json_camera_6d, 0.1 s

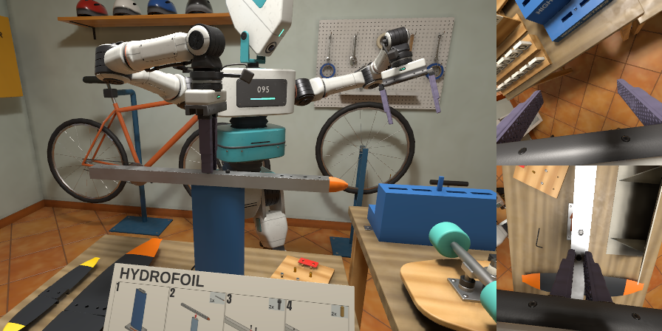R -87 1 678, -1 96 27, -22 26 -94, 16. L 542 -165 994, 22 98 0, -81 18 55, 128. Base. Camera 588, 1 -96 -27
{"right": {"position": [-0.087, 0.001, 0.678], "rotation": [0.976, 0.067, -0.208, -0.219, 0.260, -0.941], "gripper": 0.016}, "left": {"position": [0.542, -0.165, 0.994], "rotation": [-0.542, 0.118, -0.832, -0.812, 0.180, 0.555], "gripper": 0.128}, "base": [0.000, 0.000, 0.000]}

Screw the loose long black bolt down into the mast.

{"right": {"position": [-0.087, 0.000, 0.677], "rotation": [0.957, -0.068, 0.283, 0.291, 0.258, -0.922], "gripper": 0.016}, "left": {"position": [0.542, -0.165, 0.994], "rotation": [-0.542, 0.118, -0.832, -0.812, 0.180, 0.555], "gripper": 0.128}, "base": [0.000, 0.000, 0.000]}
